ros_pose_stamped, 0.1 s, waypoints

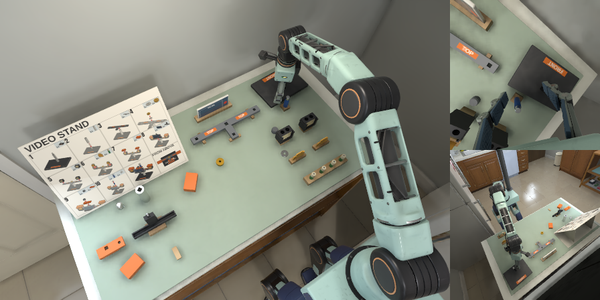R 697 -209 93, 12 -10 -99, 77 -62 16, 88. Base. Camera 169 357 987, 40 -25 -88, -52 -85 0
pose: {position: {x: 0.6974, y: -0.2093, z: 0.0929}, orientation: {x: 0.900, y: 0.428, z: 0.034, w: 0.071}}
gripper: {position: 0.0881}
base: {forward: 0.0000, left: 0.0000, turn_left: 0.000}

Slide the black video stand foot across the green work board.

pose: {position: {x: 0.6971, y: -0.2092, z: 0.0644}, orientation: {x: 0.901, y: 0.424, z: 0.038, w: 0.079}}
base: {forward: -0.0003, left: -0.0006, turn_left: -0.001}
